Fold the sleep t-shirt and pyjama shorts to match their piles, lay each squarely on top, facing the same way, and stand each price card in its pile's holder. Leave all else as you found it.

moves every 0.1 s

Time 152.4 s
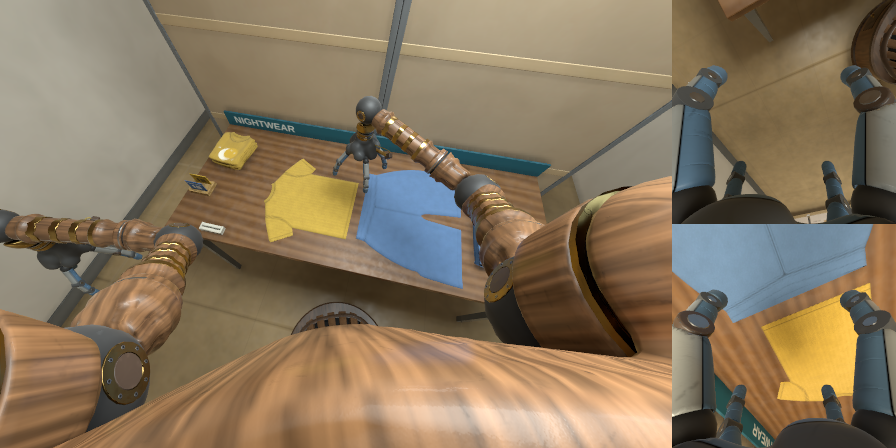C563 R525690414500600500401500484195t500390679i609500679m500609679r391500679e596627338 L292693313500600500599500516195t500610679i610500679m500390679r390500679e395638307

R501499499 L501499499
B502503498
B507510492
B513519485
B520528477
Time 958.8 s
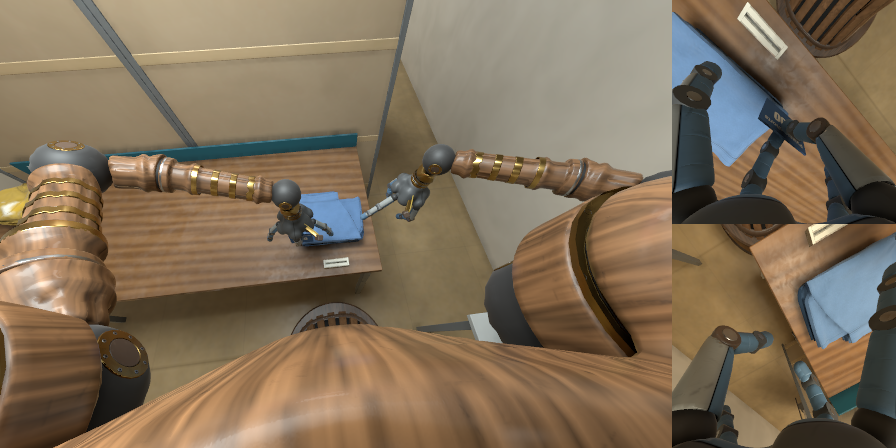C563 R555685363482598506460487591050t500465679i646500658m500535679r354500658e651586306 L464697339500600500509500400000t500509678i616500676m500491678r383500676e368586324

B500465500
B499468500
B499470500
B499472500
B500475500
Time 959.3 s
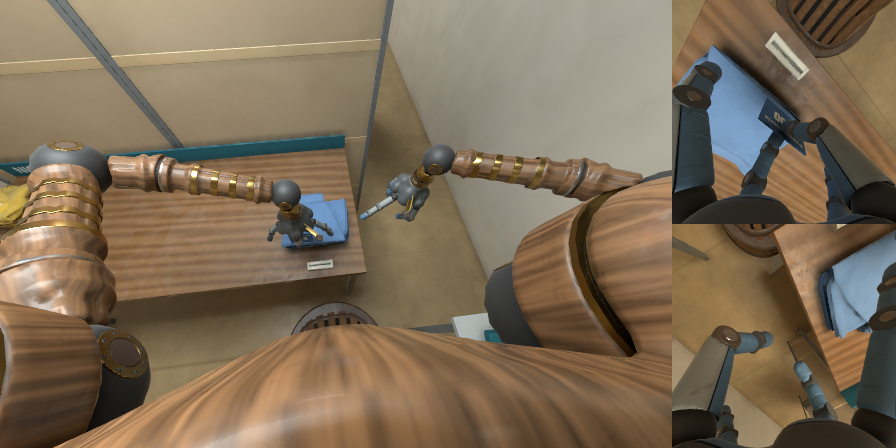C563 R555685363482598506460487591050t500465679i646500658m500535679r354500658e652586306 L464697339500600500509500400000t500509678i616500676m500491678r383500676e368586324

B499477500
B499480500
B499483500
B500485499
B500487500
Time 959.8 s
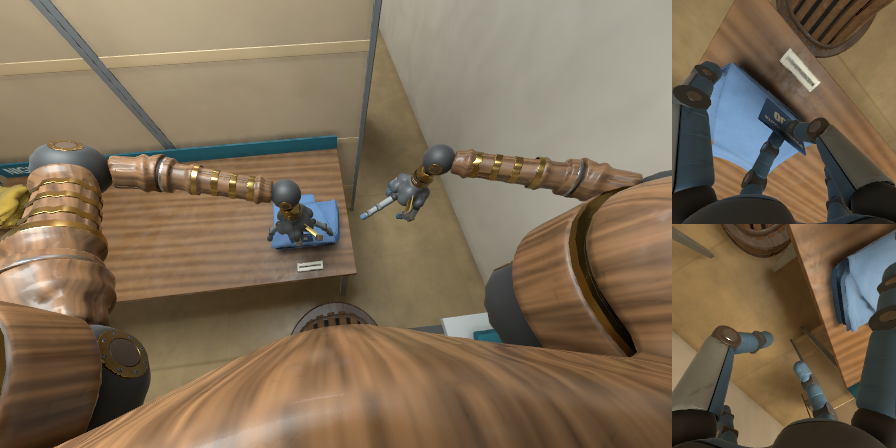C563 R555684363482598506460487591050t500465679i646500658m500535679r354500658e652586306 L464697339500600500509500400000t500509678i616500676m500491678r383500676e369586324

B500491500
B500494500
B500496500
hold
hold
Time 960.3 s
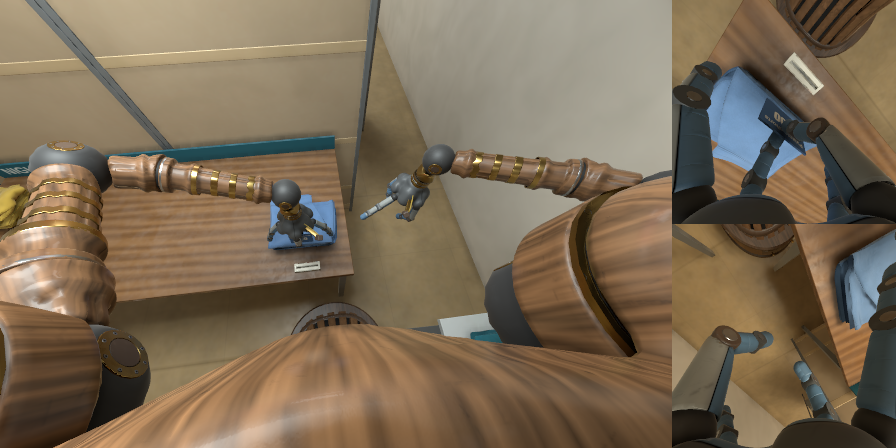C563 R555685363482598506460487591050t500465679i646500658m500535679r354500658e653586306 L464697339500600500509500400000t500509678i616500676m500491678r383500676e370586324

hold
L500500495
L501501491
L502503487
L502504484
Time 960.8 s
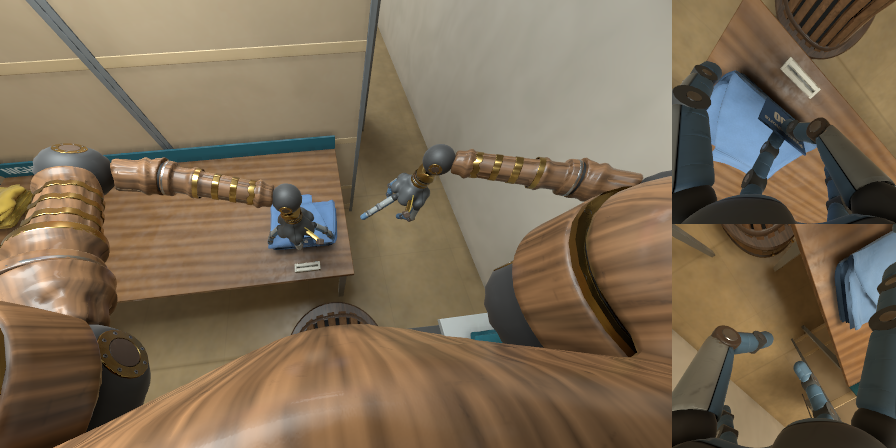C563 R555685363482598506460487591050t500465679i646500658m500535679r354500658e653586306 L465698335500600500509500400000t500509678i616500676m500491678r383500676e370587324

L502506481500499500500
L502509480e501510498
L503512479e502512498
L503514479e502514497
L503517480500499499500e503514497
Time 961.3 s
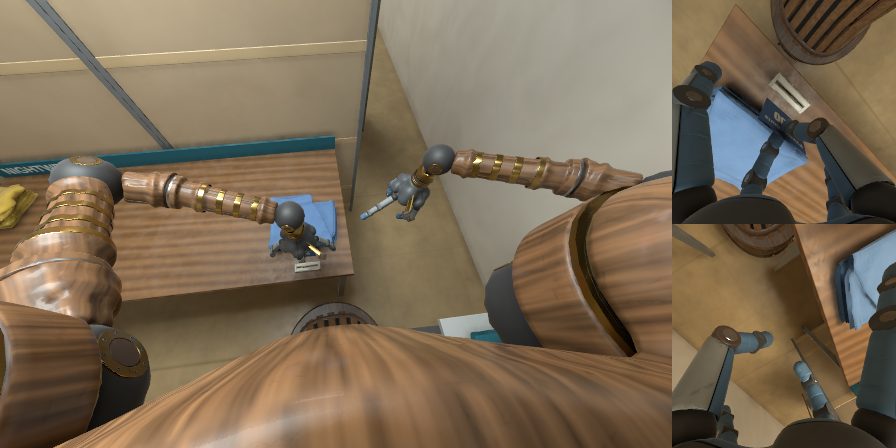C563 R555685363482598506460487591050t500465679i646500658m500535679r354500658e653585306 L467705325500600500511500401000t500509678i616500676m500491678r383500676e371594322

L502519482e503515496
L501520486
L500519491
L500517495
L499514498
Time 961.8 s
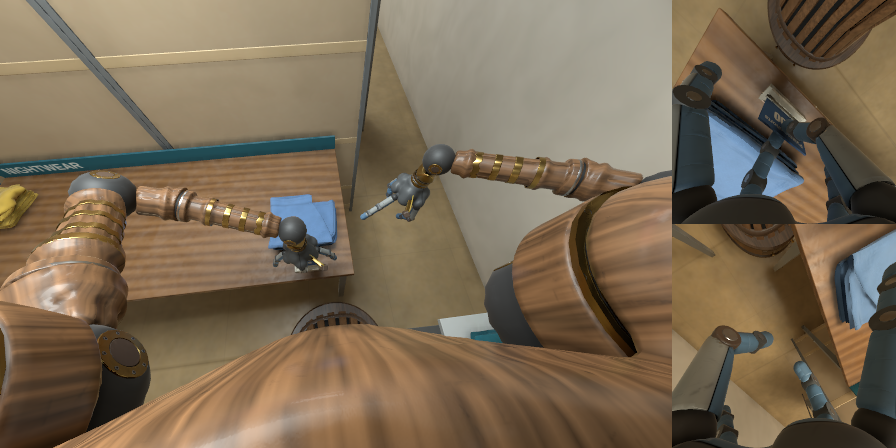C563 R555685363482598506460487591050t500465679i646500658m500535679r354500658e653586306 L468715320500600500511500401000t500509678i616500676m500491678r383500676e373602320

L499511499
L499507499
L499504499
hold
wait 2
L500500498
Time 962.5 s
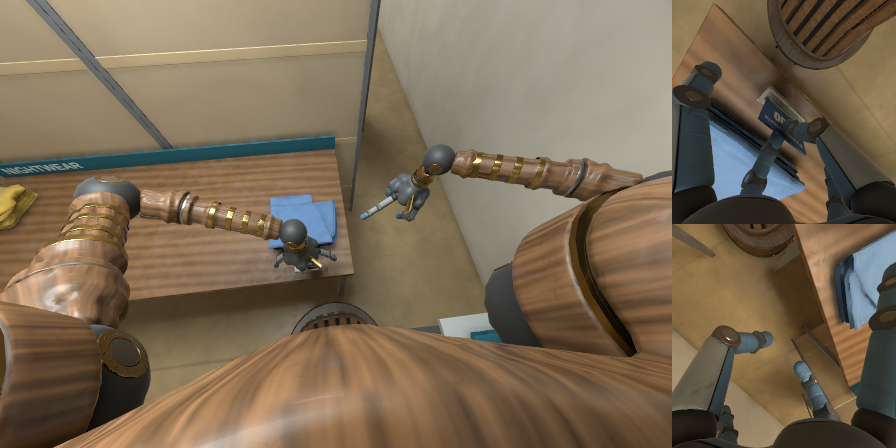C563 R555685363482598506460487591050t500465679i646500658m500535679r354500658e653586306 L468718320500600500511500401000t500509678i616500676m500491678r383500676e373604319

L500502498
L499503498e503499503
L499503499e503499503
L500504499
L500504499
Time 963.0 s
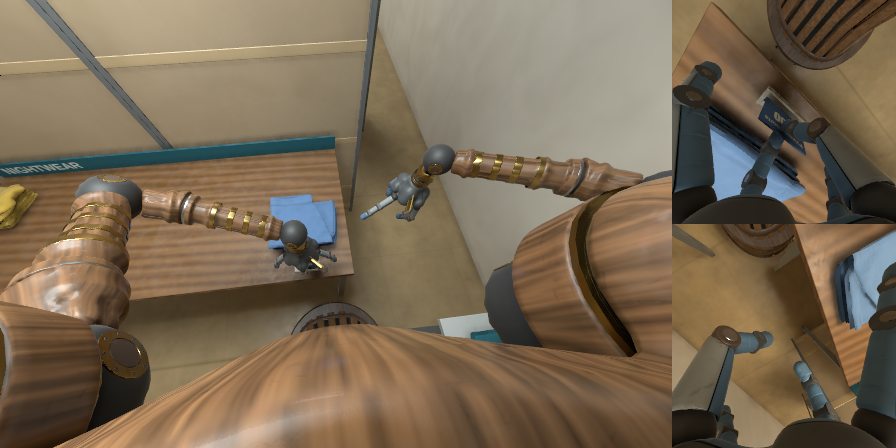C563 R555684363482598506460487591050t500465679i646500658m500535679r354500658e653585306 L468720319500600500511500401000t500509678i616500676m500491678r383500676e374605319

L499504499
L499504499
L499504499
L499504499
L499503499
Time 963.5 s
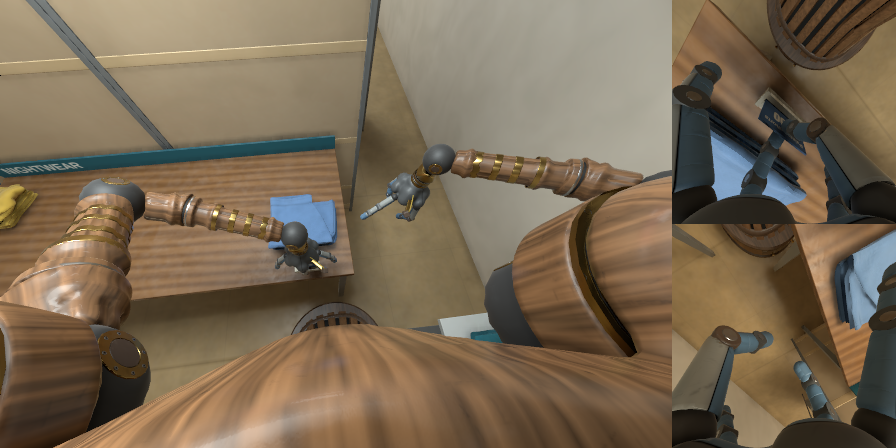C563 R555684363482598506460487591050t500465679i646500658m500535679r354500658e653585306 L468723319501600500511500401000t500509678i616500676m500491678r383500676e374606319

L499503499
hold
L499501498
hold
L500500499
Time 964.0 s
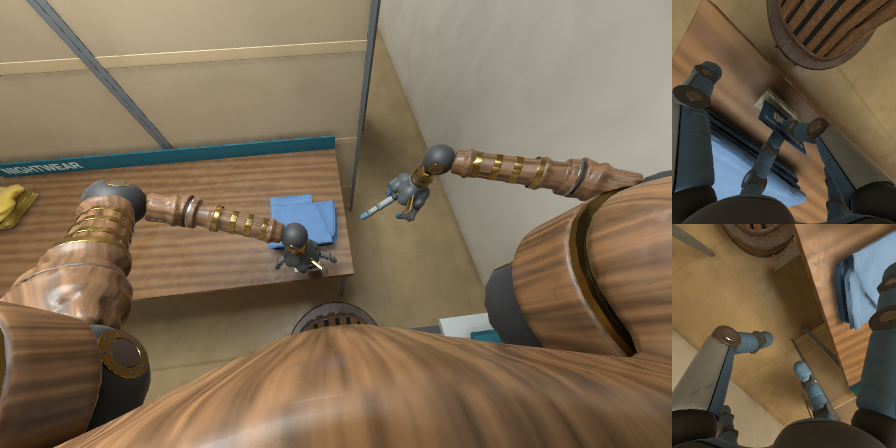C563 R555684363482598506460487591050t500465679i646500658m500535679r354500658e653585306 L468724319500600500511500401000t500509678i616500676m500491678r383500676e374607319

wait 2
Lt500494497m500509495
Lt500498499m500503499
Lt500501500m500499500
Lt500501500m500499500
Lt500502499m500498499
hold
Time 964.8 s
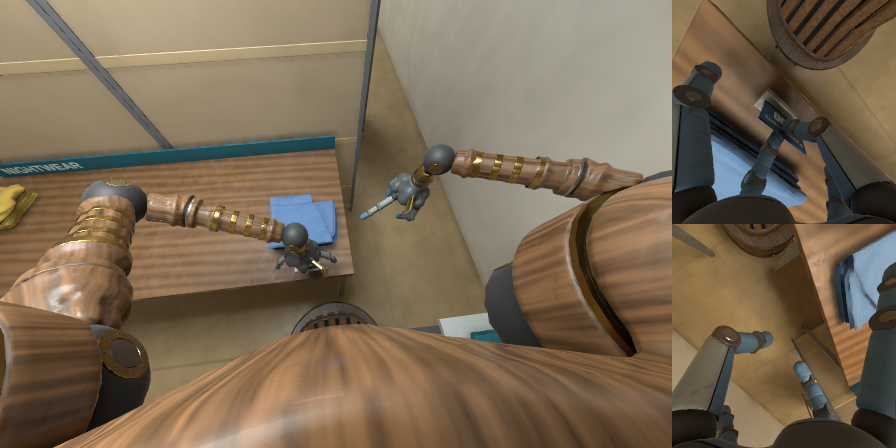C563 R555684363482598506460487591050t500465679i646500658m500535679r354500658e653585306 L468724319500600500511500401002t500511679i616500676m500489679r383500676e375607319

hold
Li505500498r495500497
Lt500504501i517500491m500496501r484500491
Li520500488r480500488
Li519500488r483500489
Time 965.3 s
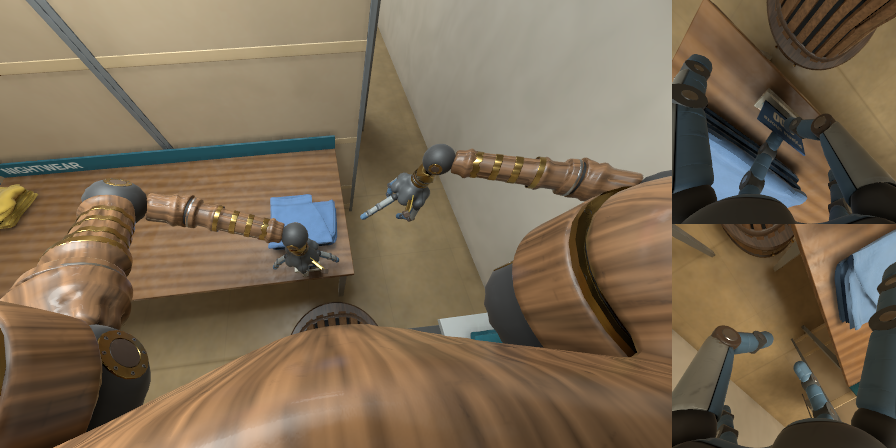C563 R555684363482598506460487591050t500465679i646500658m500535679r354500658e653585306 L468724319500600500511500401009t500514678i630500670m500486679r370500669e375607319

Li513500490r488500492
Lt500503500i510500493m500497500r491500494
Li506500495r493500495
Lt500502500i504500497m500498500r496500496
hold
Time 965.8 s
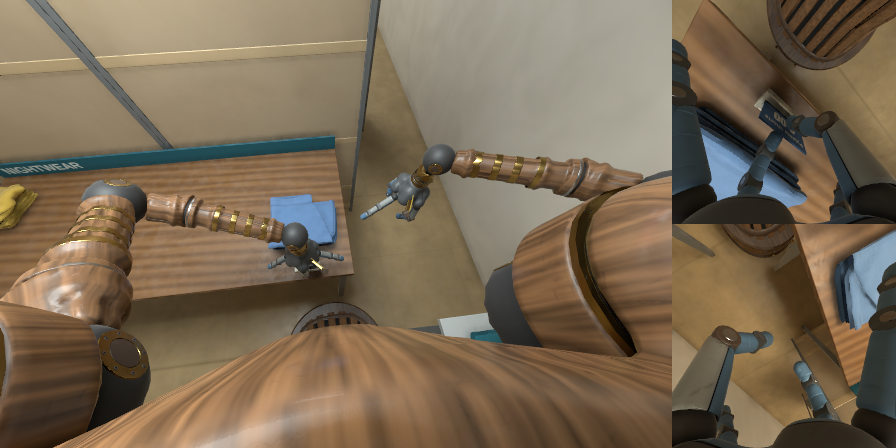C563 R555684363482598506460487591050t500465679i646500658m500535679r354500658e653585306 L468724319500600500511500401016t500518679i645500658m500482679r355500659e375607319

Li501500499r498500498
Lr497500497
L499499499t500501500m500498500r497500497
L499496499r495500496
L499493499t500503500m500497500r497500497
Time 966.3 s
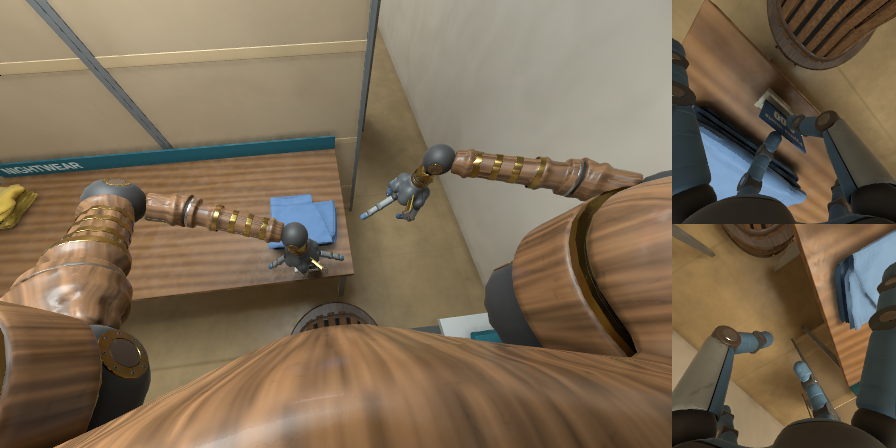C563 R555684363482598506460487591050t500465679i646500658m500535679r354500658e653585306 L468723319501600500511500401018t500519679i646500658m500481679r358500661e374607319

L499489499t500503500
L499486499t500503500m500498500r495500496
L500483499t500503500m500496500r495500496e499488505
L498480499m500497500
L489475500t500505500m500495500
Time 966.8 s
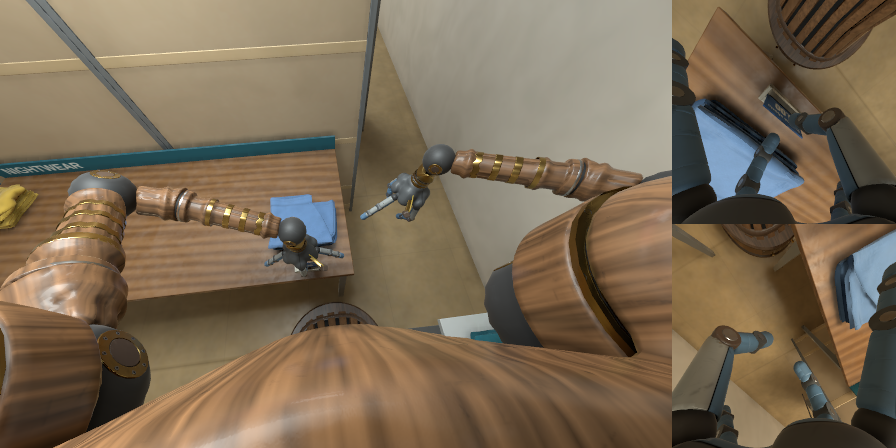C563 R555685363482598506460487591050t500465679i646500658m500535679r354500658e653586306 L467714319501600500511500401027t500523679i646500657m500477679r355500658e373602320

L480472501t500503500m500497500
L476471503t500505500m500494500
L475473503t500502500m500497500e481470494
L474476503t500506500m500494500
L473479503t500503500m500497500
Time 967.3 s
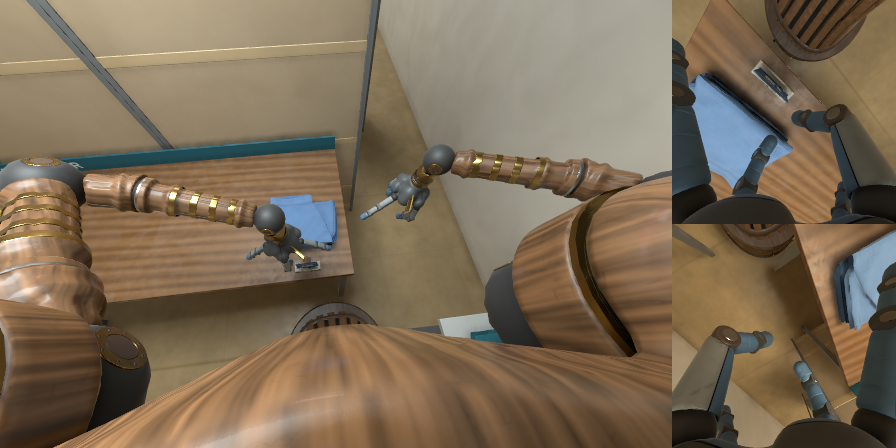C563 R555685363482598506460487591050t500465679i646500658m500535679r354500658e654586306 L454699322501600500511500401040t500530679i646500657m500471679r354500657e361587315

L473481503500500500500t500506500m500494500
L471483504501501499500t500502500m500497500
L470485503502501498500t500505500m500494500e476473478
L469486503502500497500t500503500m500497500e477471476
L469485504501500498500t500505500m500495500e477473474
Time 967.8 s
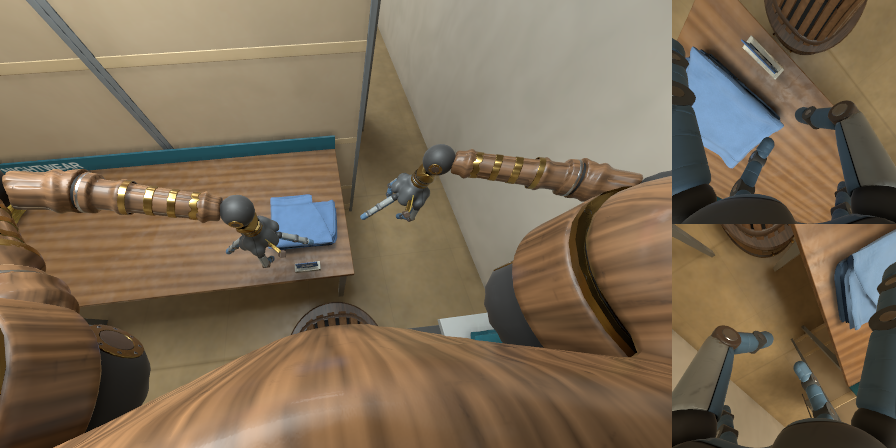C563 R556685363482598506460487591050t500465679i646500658m500535679r354500658e654586306 L438690324504600503510502401052t500536679i646500657m500464679r354500657e347572304

L469486504501500498500t500503500e478475472
L468487504502501498500t500505500m500495500e482474473
L467487505502501498500t500503500m500497500e483474472
L467487505502500498500t500505500m500495500e484473471
L466489505502500498500t500503500
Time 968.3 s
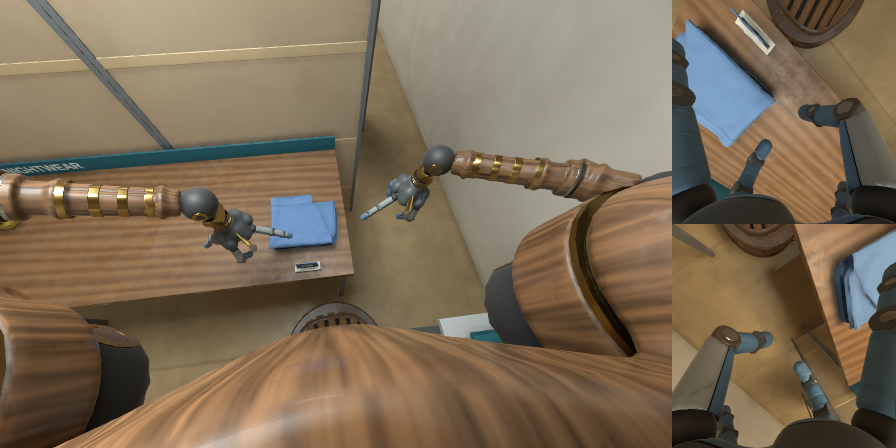C563 R556685363482598506460487591050t500465679i646500658m500535679r354500658e654586307 L421684328508599506509505401064t500542679i646500657m500459679r354500657e337558287

L465490504501501498500t500504500m500495500
L464490505502501498500
L464492505502500498500t500504500m500495500e493477475
L463493505502500498500m500497500
L463493506502501498500t500505500m500496500
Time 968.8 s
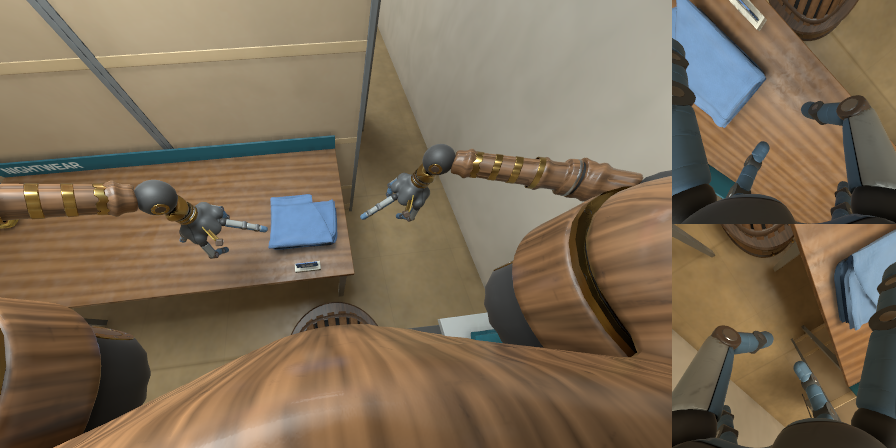C563 R556684363482598506460487591050t500465679i646500658m500535679r354500658e654586307 L401678331513599509508508401075t500547679i646500657m500453679r354500657e332545271

L462494506502501498500t500503500
L461497506502500498500t500504500m500495500e492503470
L463498506501500498500t500503500e491510470
L477499503501500498500
Lm500499500
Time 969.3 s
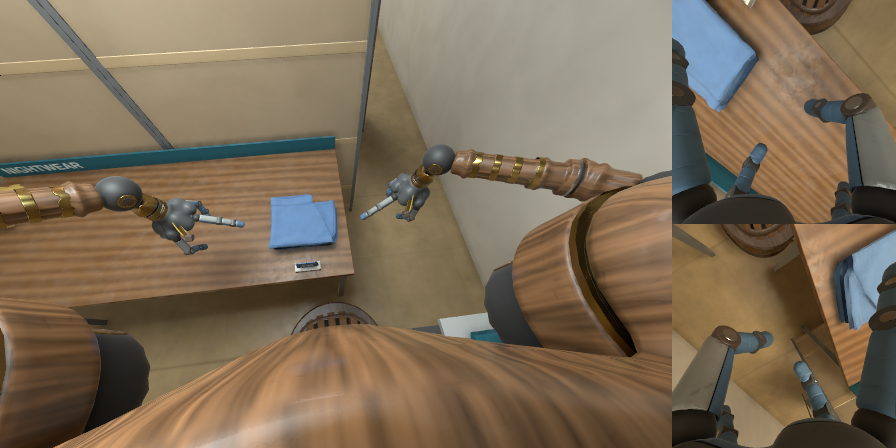C563 R556685363482598506460487591050t500465679i646500658m500535679r354500658e654586307 L384677335517598511508510401085t500552679i646500657m500448679r354500657e328544257

hold
L502499499500500501500
hold
hold
hold
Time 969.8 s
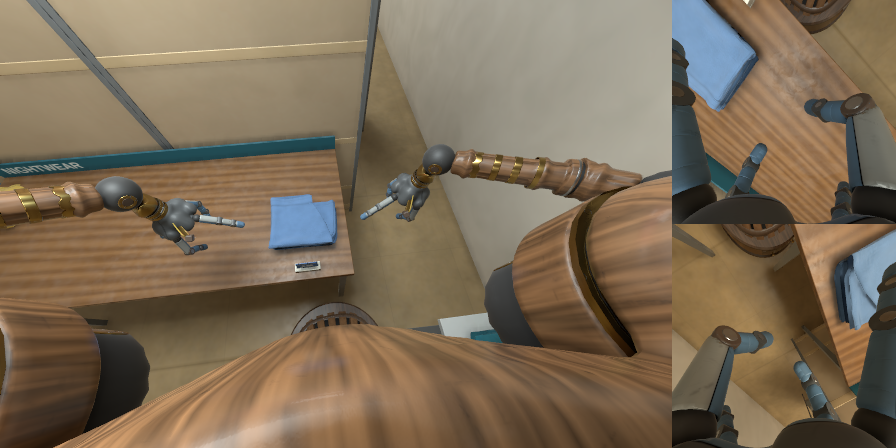C563 R556685363482598506460487591050t500465679i646500658m500535679r354500658e654586307 L384677334516598511508510401085t500552679i646500657m500448679r354500657e328544257

hold
hold
hold
hold
hold
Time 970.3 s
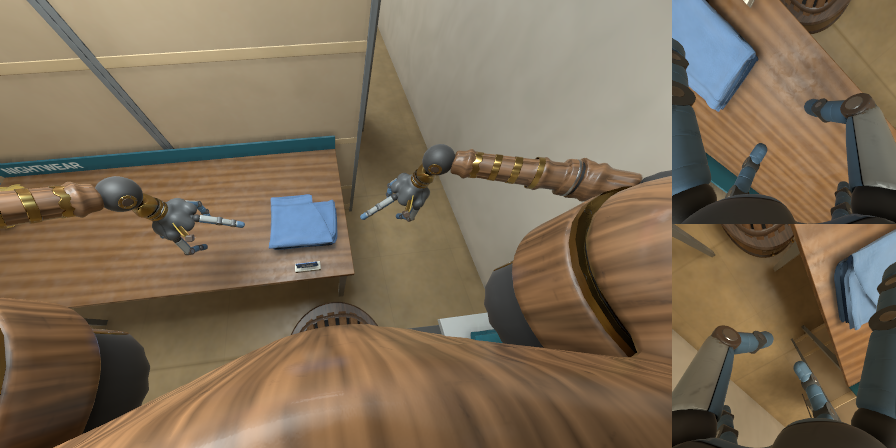C563 R556685363482598506460487591050t500465679i646500658m500535679r354500658e654586307 L384677334516598511508510401085t500552679i646500657m500448679r354500657e328544257

hold
hold
hold
hold
hold
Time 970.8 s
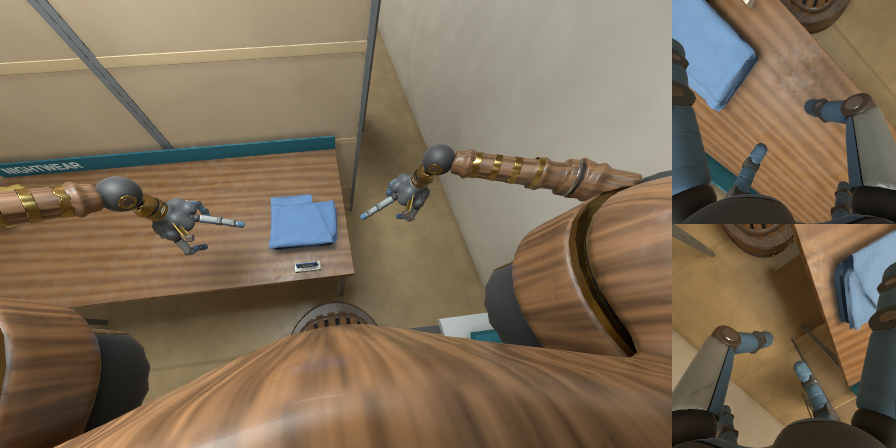C563 R556685363482598506460487591050t500465679i646500658m500535679r354500658e654586307 L384677334516598511508510401085t500552679i646500657m500448679r354500657e328544257

done
